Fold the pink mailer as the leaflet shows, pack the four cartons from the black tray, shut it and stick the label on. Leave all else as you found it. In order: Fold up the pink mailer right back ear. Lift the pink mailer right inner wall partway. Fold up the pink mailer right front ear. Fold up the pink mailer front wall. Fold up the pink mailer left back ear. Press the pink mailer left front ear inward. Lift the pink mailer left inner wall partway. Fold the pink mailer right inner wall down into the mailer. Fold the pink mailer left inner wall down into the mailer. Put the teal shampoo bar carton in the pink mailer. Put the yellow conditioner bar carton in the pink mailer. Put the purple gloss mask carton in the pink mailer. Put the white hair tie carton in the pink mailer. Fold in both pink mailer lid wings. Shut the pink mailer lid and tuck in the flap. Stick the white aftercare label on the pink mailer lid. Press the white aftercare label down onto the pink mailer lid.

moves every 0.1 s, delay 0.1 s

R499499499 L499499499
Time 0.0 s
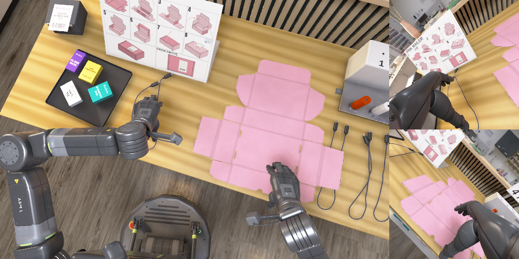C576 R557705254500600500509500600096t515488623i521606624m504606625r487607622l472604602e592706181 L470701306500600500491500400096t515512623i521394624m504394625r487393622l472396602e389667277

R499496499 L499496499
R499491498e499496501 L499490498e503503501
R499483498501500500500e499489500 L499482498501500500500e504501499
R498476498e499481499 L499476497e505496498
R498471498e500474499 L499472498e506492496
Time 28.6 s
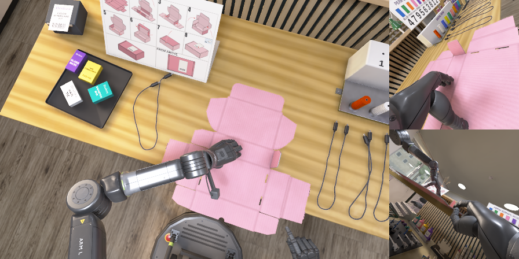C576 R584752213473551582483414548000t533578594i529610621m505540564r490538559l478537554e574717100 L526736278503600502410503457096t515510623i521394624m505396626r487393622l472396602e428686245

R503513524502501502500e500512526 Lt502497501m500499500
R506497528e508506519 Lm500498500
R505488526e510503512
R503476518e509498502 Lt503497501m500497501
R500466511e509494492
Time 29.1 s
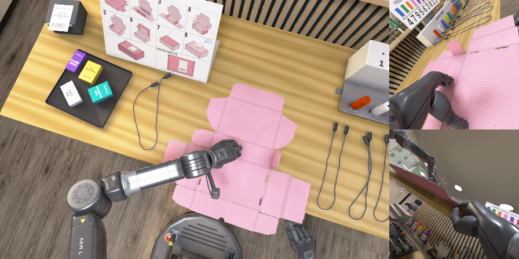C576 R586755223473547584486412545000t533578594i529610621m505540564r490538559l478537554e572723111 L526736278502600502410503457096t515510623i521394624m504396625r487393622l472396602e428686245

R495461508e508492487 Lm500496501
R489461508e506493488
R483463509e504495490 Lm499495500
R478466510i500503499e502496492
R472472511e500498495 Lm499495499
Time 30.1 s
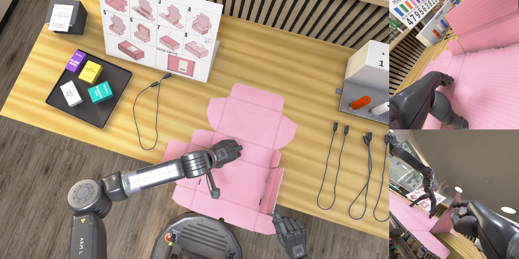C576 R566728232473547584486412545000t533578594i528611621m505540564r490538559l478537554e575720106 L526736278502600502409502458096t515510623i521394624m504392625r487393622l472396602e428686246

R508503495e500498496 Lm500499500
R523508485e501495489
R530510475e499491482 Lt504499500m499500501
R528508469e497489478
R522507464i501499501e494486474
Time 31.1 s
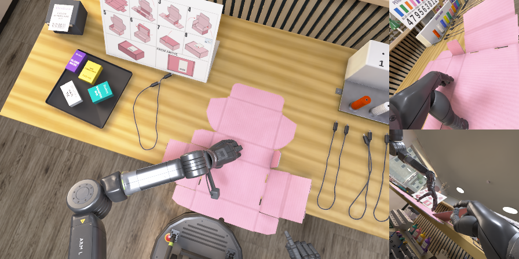C576 R579736212471548583484412545000t533578594i529611621m505540564r490538559l478537554e573714094 L526736278502600502409502458096t515510622i521394624m504392625r487393622l472396602e428686245

R500540503496492498500e512508520 Lm500502501
R498539506496492498500e510510522 Lm500502501
R490530510e503510519
R482517513498497499500 Lm500503501
R484491511495496497500
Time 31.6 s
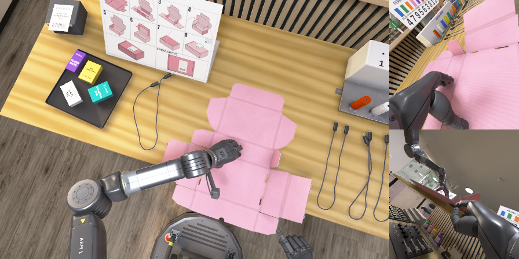C576 R578754212461552576476415547000t533578594i529610621m505540564r490538559l478537554e578718103 L526736278502600502409503458096t515510622i521394624m504392625r487393622l472396602e428686245

R493467506490493494500
R496455503487490492500e555466487
R493457504486490492500e563460496 Lm500504501
R488465506487490491500e564458508
R485473508487491490500e562456518 Lm500504501
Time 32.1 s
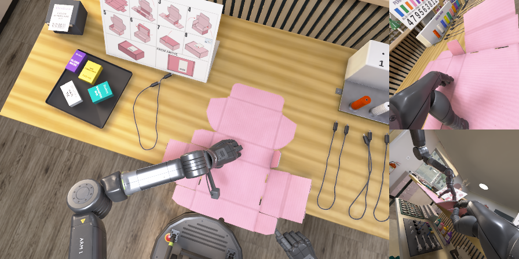C576 R572741215459569560461428557000t533578594i528609621m505540564r490538559l478537554e594708101 L526736278502600502409503458096t515511622i521394624m504393625r487393622l472396602e428686245

R483479509486492489500i501501500
R482483509486492489500
R481488508487493489500i501501500e547455545 Lm500504501
R480491508487495489500e532468544
R478496508487497489500e517488539 Lm500504501
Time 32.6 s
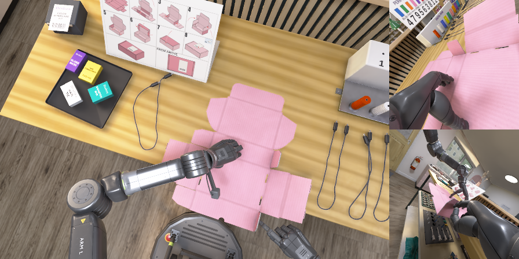C576 R565733218465585539443448563000t533578594i528609622m505540564r490538559l478537554e623686116 L526736278502600502409503458096t515511622i521394624m504393625r487393622l472396602e428686245

R476501508487499488500i501502499e502511533
R477508508487500488500e491528530
R481514508487501487500e485534529
R487515507489501489500
R493508505494501493500 Lm500505501
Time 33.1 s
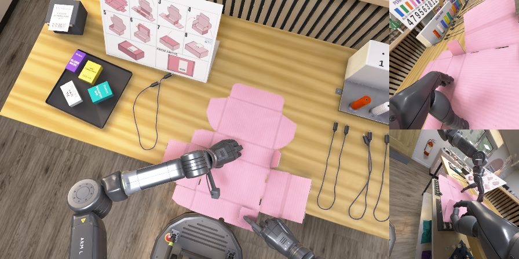C576 R555737220484597516433477571000t533578594i529611621m505540564r490538559l478537554e624690132 L526736278502600502409503458096t516511622i521394624m504393625r487393622l472396602e428686246

R502494501
R511474496i500500501
R521459494
R529455491i499498501
R527464492
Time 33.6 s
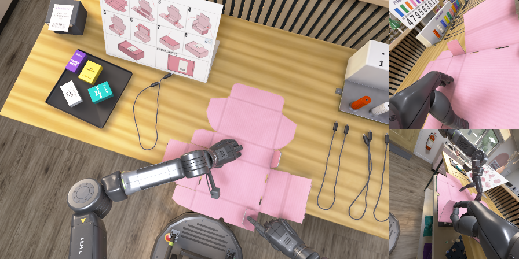C576 R559727219488598513433482572000t533578594i530611622m505540564r490538559l478537554e626688134 L526736278502600502409503458096t516511622i521394624m504393625r487393622l472396602e428686245

R516479495
Ri500500499
Lm499505502
hold
hold
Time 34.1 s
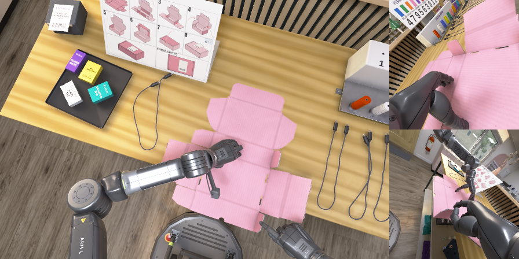C576 R565720217488598513433482572000t533578594i529609621m505540564r490538559l478537554e630677130 L526736278502600502409503458096t516511622i521394624m504393625r487393622l472396602e428686245

hold
R500500501 Lm500505501
R500501502
hold
Lm500506501
hold
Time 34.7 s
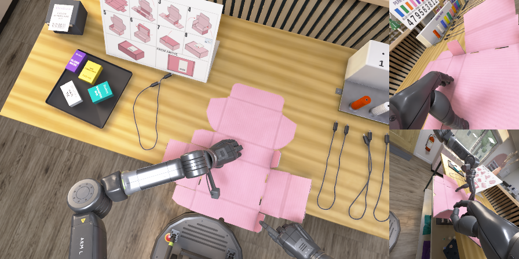C576 R565721217488598513433482572000t533578594i529610621m505540564r490538559l478537554e630677130 L526736278502600502409503458096t516511622i521394624m504393625r487393622l472396602e428686245

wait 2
Rt500496506i499500501m500499503
Rt498478520i497499502m500498517r500497509l501499503
Rt491445532i494497503m499519549r499504539l502497522
Rt488429525i494496502m499549556r497538561l499515547
Rt486435510m499560541r498562551l493553548 Lm500506502
Rt489458497i498498501m499543514r499558524l493566526
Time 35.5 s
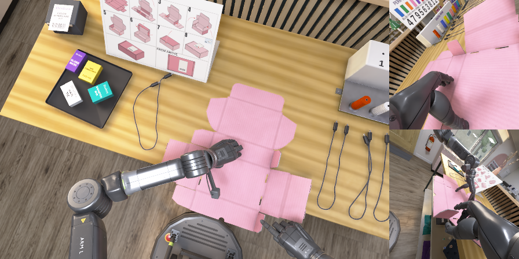C576 R565721217488598513433482572036t526530626i523607624m505556612r489542599l479534579e630677130 L526736278502600502409503458096t516511622i521394624m504393625r487393622l472396602e428686245

Rt494479495m500524500r500531503l496551501
Rm500512498r500516498l500520494
Rt499497499m500507499r499510498l500508496
Rm500503500
Lm500506501
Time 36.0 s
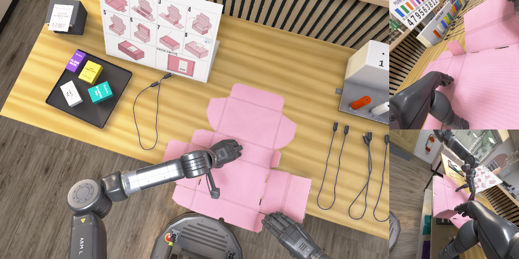C576 R565721217488598513433482572096t515488623i521606624m504605625r488604622l473602604e630677130 L526736278502600502409503458096t516511622i521394624m504394626r487393622l472396602e428686245

hold
hold
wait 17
R486490503503496504500t500504501i500496501m500495500r500495500l500497502
R472482504507492509500t500510501i500491501m500490500r500490500l500493504
R462481505510489512500t500513501i500488501m500488500r500488500l500491504
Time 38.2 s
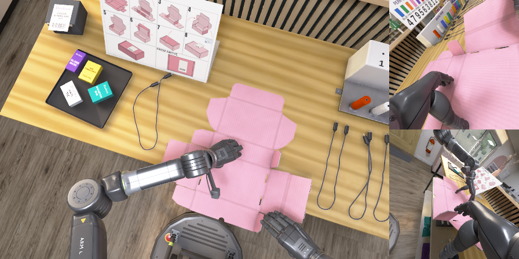C576 R562719218484598515431478569096t515490624i521603625m504603625r487604622l472603603e630678130 L526736278502600502409503458096t516511622i521394624m504394625r487393622l472396602e428686245

R461487505510489513500t500506501i500496500m500500501r500494500l500495502
R462495504510490512500t500513501i500494501m500497500r500494500l500495502
R462502503510493512500t500502500i500499500m500497500r500498500
R463508501510501510500t500502499i500497499m500496499r500496500
R464512500509510508500i500498499m500495500
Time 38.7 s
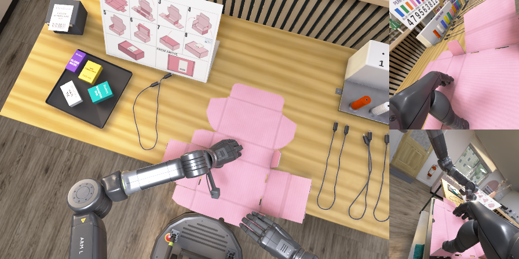C576 R543715220463589528429454553074t515504625i521592626m504594625r487593622l472593608e626688134 L526736278502600502409503458096t516511622i521394624m504394625r487393622l472396602e428686245

R466515499509515507500t500508500i500497500m500497500
R468518500509516506500t499500500i500499500l501499500
R472521501509517506500t500499500m500499500
R476523501508517506500t500496500l501499501
R482524501508517506500l500499501
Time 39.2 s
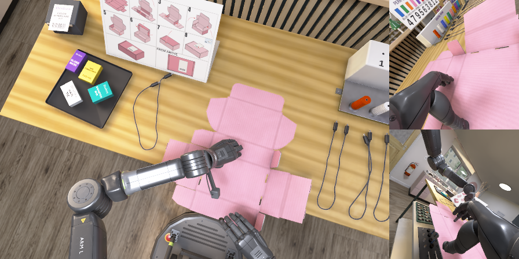C576 R529722221462580547446440559070t515505624i521590625m504591625r487591622l473592608e607709124 L526736278502600502409503458096t516511622i521394624m504394625r487393622l472396602e428686245

R486525502509516505500
R492524503509516505500l500501500
R497522504508516505500
R504520506508517506500
R509518508508516506500
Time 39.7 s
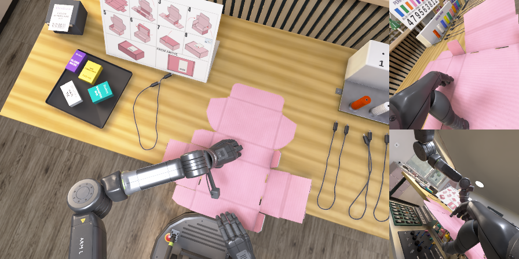C576 R524734223472567569472426561072t515503625i521590625m504590625r487591622l473592608e578719106 L526736278502600502409503458096t516511622i521394624m504393625r487393622l472396602e428686246

R511514514505511504500 Lm500507501
R510508520
R508501523
R506495520 Lt503498500
R503485513497500499500
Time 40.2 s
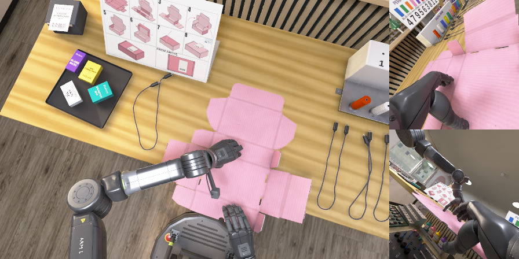C576 R528738230478561576483421559072t515503625i521590625m504590625r487591622l473592608e568722106 L526736278502600502409503458096t516511622i521394624m504394625r487393622l472396602e428686246

R501477507494500498500
R499474505491500497500
R499475507488500496500
R500478511485501495500
R501482513483502495500t499504500e478512533
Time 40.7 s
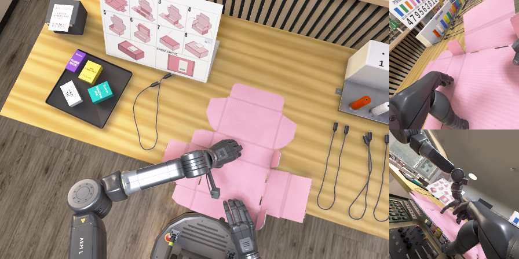C576 R528729234481572567480431569076t516500624i521590625m504590625r487591622l473592608e562725111 L526736278501600502409502458096t516510622i521394624m504396625r487393622l472396602e428686246

R502487515482503495500t499505500e487512542
R502491516481503495500t499507500e496511549 Lm500504501
R503494518481504495500t499507501e501509554 Lm500503501
R503496519481504495500t499507501e505506558
R503500519482504495500e509502557 Lm500502501
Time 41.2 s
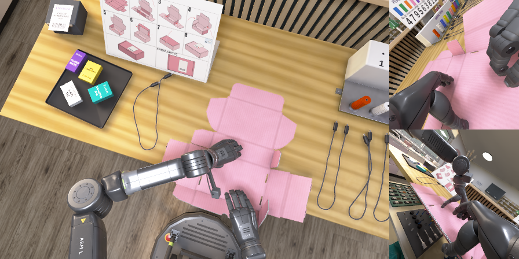C576 R529725239488588546479453586074t515501624i521590625m504590625r487591622l473592608e556730130 L526736278501600501409502458096t516510622i521394624m504396625r487393622l472396602e429685246

R503504518482504496500t499508501e511498555
R503509518481505496500t500508501e512495552 Lm500502501
R504512517481505496500t500508501e512492548 Lm500501501
R504518516481505496500t500508501e513491542
R504523513483505497500e514491532
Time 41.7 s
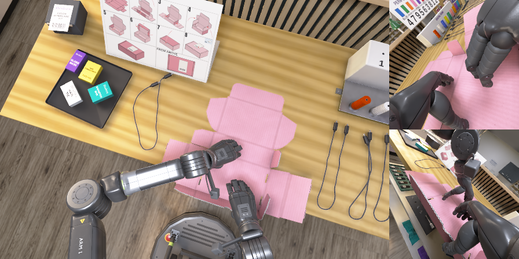C576 R531728245498599515485485598072t515503624i521590625m504590625r487591622l473592608e561729155 L526736278502600502409503458096t516509622i521394624m504395625r487393622l472396602e428686245

R504526509489504498500e517494517 Lm500501501
R503526505t500504500e520496504 L499507499m499500501
R503519502e516498498 L499498499
Rt500501500 L497487501
L487475508497501505500t499501501m500501500
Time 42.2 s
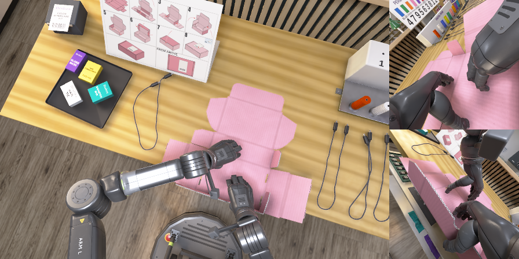C576 R532736248500600503489497599067t515508625i521590625m504590625r487591622l473592608e569726163 L525736278502600502409503458096t518509622i521394624m503394626r487393622l472396602e428686245

R502508500498500500500t500499500 L473469516496502509500t497503501m501499499
Rt499498500 L461476521495503510500
Rm499502501 L454486522496503508500t498502500e480478502
Rt499498500 L451493523497502506500
L451496524497502505500
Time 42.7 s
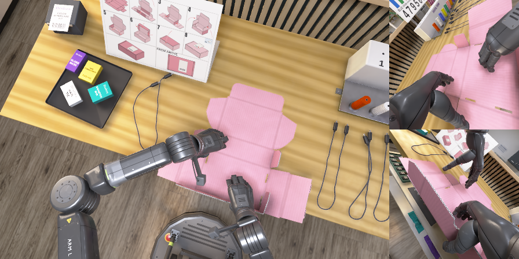C576 R532736248500600504489496599069t515505625i521590625m504589624r487591622l473592608e569726162 L512726285491599496409490461096t516512623i521394624m504394625r487393622l472396602e422676248

Rt500499500m499502502 L451499524497501505500
R503508500m499503502 L451500524498501505500
L451502523499501505500
L454502521499501504500
L470501514499501502500
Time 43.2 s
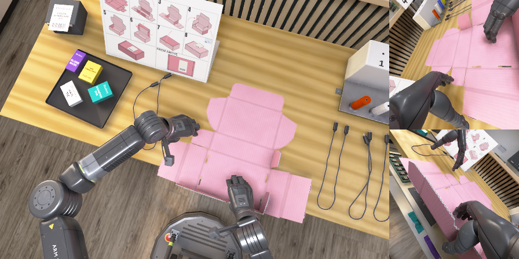C576 R532736248500600504489496599071t515503624i521590625m504589625r487591622l473592608e569726162 L487725296483598493409481463096t515512623i521394624m504394625r487393622l472396602e412672245

Rm500504501
hold
Rm500505501
hold
hold
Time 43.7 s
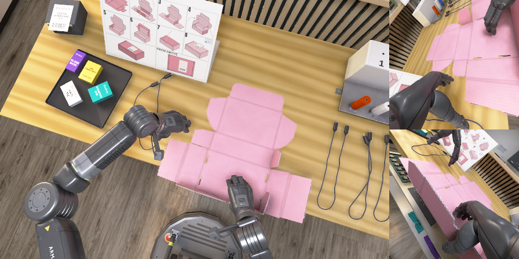C576 R532736248500600504489496599072t515503624i521590625m504589625r487591622l473592608e569726162 L479725300481598493409480464096t515512623i521394624m504394625r487393622l472396602e410671244

hold
Rm499505502 L502500502
hold
hold
Rm499506501 L502500501
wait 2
Lt505497501i500498499m500499500
Lt533476502i501487494m500492499r500497499
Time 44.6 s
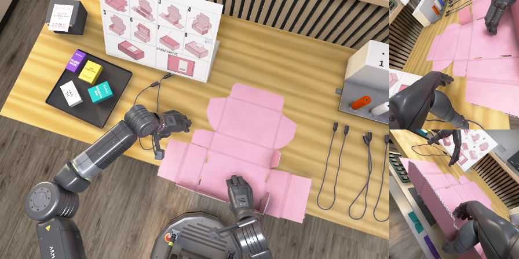C576 R532736248500600504489496599072t515503624i521590625m504590625r487591622l473592608e569726162 L480725300481598493409480464096t515512623i521394624m504394625r487393622l472396602e410671244

Rm499507501 Lt556446489i503477488m500478494r499488496l498496497
Lt552420469i505466476m500464485r497476488l494493495
Lt516412453i504476480m500468483r496473484l491487489
Lt486435462i503485486m500480487r497481487l490485486
Rt499501500 Lm500489490r498490492l494489489
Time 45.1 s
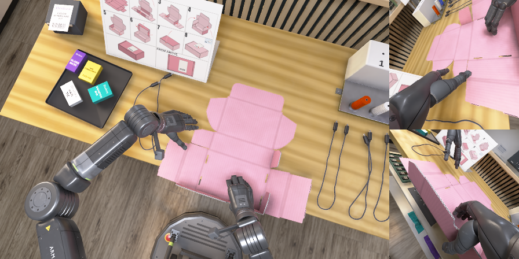C576 R532736247500600504489496599072t515503624i521590625m504590625r487591622l473592608e569726162 L480725300481598493409480464045t578419586i525363604m504355610r484366608l466388597e410671244

Lt488491497i501499499m500496496
Lt497503506i502503503m500518512r500508506l499498498
Lt492510512i502513511m501576519r503554518l502521512
Rm499507501 Lt484516515i503519514m501606482r506595492l510564507
Lt476517512i502520512m501583445r506587451l516579475
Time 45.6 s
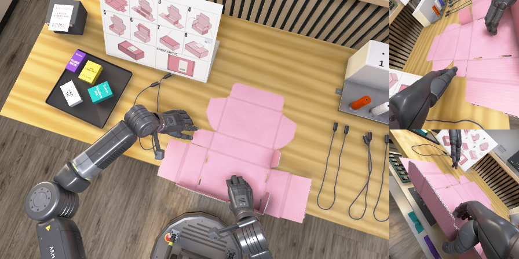C576 R532736247500600504489496599072t515503624i521590625m504590625r487591622l473592608e569726162 L480725300481598493409480464005t555406586i528370611m505400626r485395620l463395600e410671244

Rt500501500m499508501 Lt481510505i501515507m501535444r504546443l512553453
Lt489506501i500507502l507516458
Lt497502499i499505501m500500492l503500482
Rm500506501 Lt499502500i500498498m500500497r500499494l501500494
L501501500t500500499
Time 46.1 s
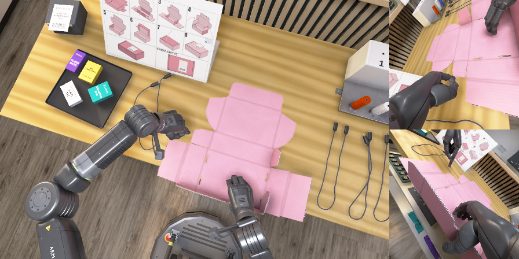C576 R532736248500600504489496599072t515503624i521590625m504591625r487591622l473592608e569726162 L480725300481598493409480464000t533420595i528394624m506460565r491464564l478463557e410671244

L500511500t500501500i501495497
L500523500499499501500i501496497
L501526501t500501500i500496497
Rm500505501 L502520501i500496497
L506509500i500496497
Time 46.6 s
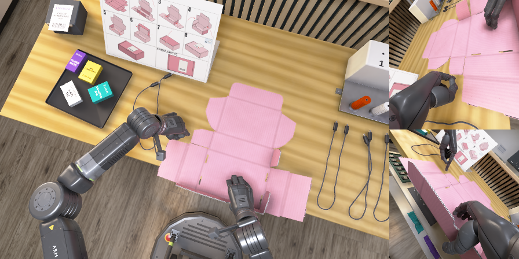C576 R532736248500600504489496599072t515503624i521590625m504591625r487591622l473592608e569726162 L479733300480598492409479464000t533422595i528394624m506460564r490463559l478463555e411674244

L508504498i501496497
L507504497503500494500i501496497e493503495
Rm500504501 L502509497505500487500i501495496e481506487
L498512498507500482500
Rm499504502 L498513498508500480500i502494495
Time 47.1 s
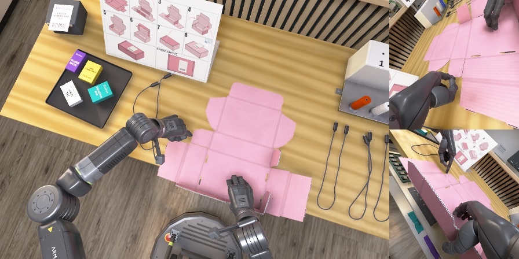C576 R532736248500600504489496599072t515503624i521590625m504591625r487591622l473592608e569726162 L481735299488599495408487463000t533422595i528395624m506460564r490463559l478463555e409676242

L499513499508500480500i502495496
L500512500508500480500i502494497
Rm500504501 L502512500509500480500i503494497
L502512500509500480500i503492497
Rm501503501 L504510500509500481500
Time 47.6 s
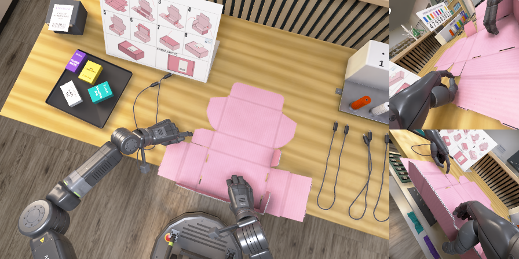C576 R532735248500600505489495599072t515503624i521590625m503591626r487591622l473592608e569727162 L481741299521597508410523463000t533422595i527392620m506460564r490463559l478463555e400684232

L505506500508501481500i504492497
Rm501502501 L508501500507501483500i504493498
L509499499506501486500
Rm501501501 L514491497504501491500
L518482495i504499500
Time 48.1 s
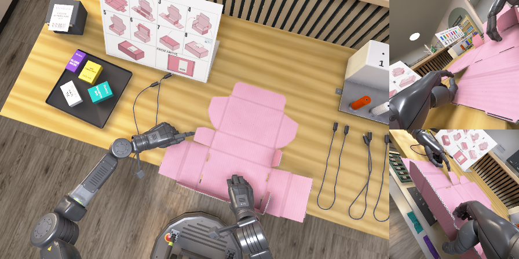C576 R532736248500600505489495599073t515503624i521590625m503592625r487591622l473592608e569727162 L484743300550584520422554468000t533422595i529385619m506460564r490463559l478463555e401697222

Rm502500501 L522475494500500501500
L524476493498500505500i501501501
Rt499500500m502499501 L527480492497500508500i500503501e496470522
L529485491496501510500i499504502e501468526
Rm502498501 L530491490495501511500i499504502e507469528
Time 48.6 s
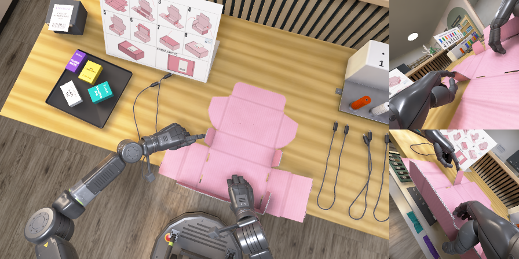C576 R532736248500600505490496599073t515503624i521590625m504592625r487591622l473592608e569726162 L495733296545587518419549467000t533422595i531388620m506460564r490463559l478463555e400691226

L530497490495500512500i499503502
Rm502498501 L529502491494500512500i499502501
Rm502497501 L527507492494500513500
L522513494494500514500i499500500
Rt499501500 L518517496494499514500
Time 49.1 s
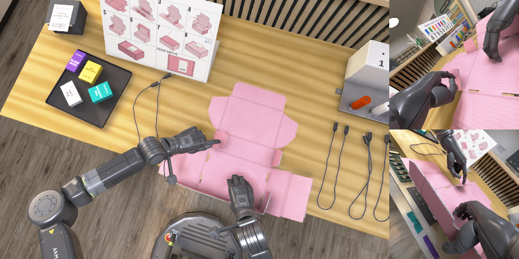C576 R532736248500600505490495599073t515503624i521590625m504592625r487591622l473592608e569726162 L507734291527596510411529465000t533422595i529392622m506460564r490463559l478463555e406681238

Rm502496501 L511513498496499510500i499500499
Li500499499
Rm501496501 L495489502500501501500
Rt498501501 L488474505500503500500i500499500
Rm501496501 L478466510500504500500
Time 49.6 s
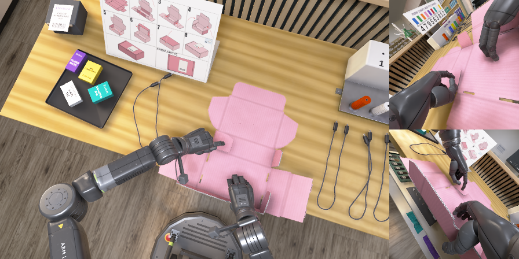C576 R532736248500600505490495599073t515503624i521590625m504592625r487591622l473592608e569726162 L509736290516598506409517464000t533422595i529390621m506460564r490463559l478463555e413681242

L472470512500505500500i500499500
Rt500499500i500499500m501497501 L464479513500505501500i500499500
Rt501505500i500495500m500497500r500494500l500495501 L463487514500504500500e483489493
Rt501514500i500491501m500495500 L472494511500503500500i500501500
Rt501522499i500488500m500493500
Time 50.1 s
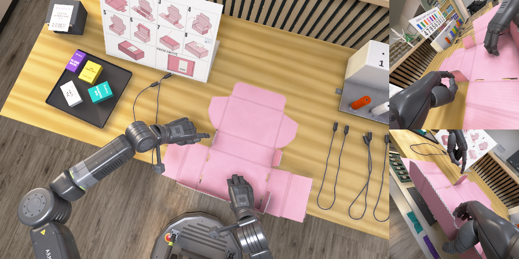C576 R532736248500600504490496599070t515505625i521587625m503592625r487588622l473588610e569726162 L494725296517598505406517470000t533422595i529390621m506460564r490463559l478463555e405674240

Rt501513500i500492500m501495500
Rt501506499i500490500m500492500r500496500l499499499
Rt500502499i500492500r500493500l499497498 L501499500
Rt500499499i500493500m500495500
Rt500498500i500495500l499499498
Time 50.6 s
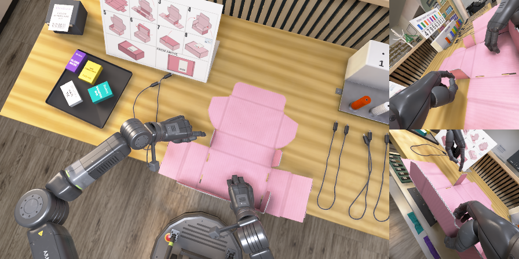C576 R532736248499600505489495599055t515515625i521584626m504586625r487582622l473581611e569726162 L492725297517598505406517471000t533422595i528391621m506460564r490463559l478463555e403673239

Rt500497500i500496500 L501499499
Rm500499500 L500499499
Rt500498500i500497500
Rt500498500
hold
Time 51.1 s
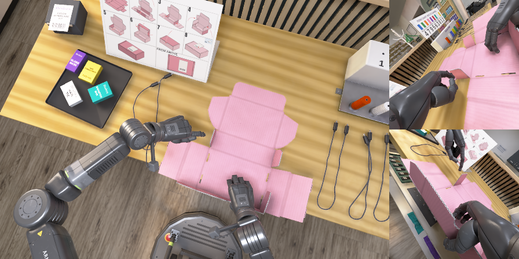C576 R532736248499600504489495599059t516510624i521584625m504585625r487578622l472580609e569726162 L492725297517598505406517471000t533422595i529391621m506460564r490463559l478463555e403673239

hold
L483500493500500499500
Rt499500500i500497500 L466502486501500497500
L455503477501500496500
Rt499500500 L459504471501501495500
L464504466501501496500
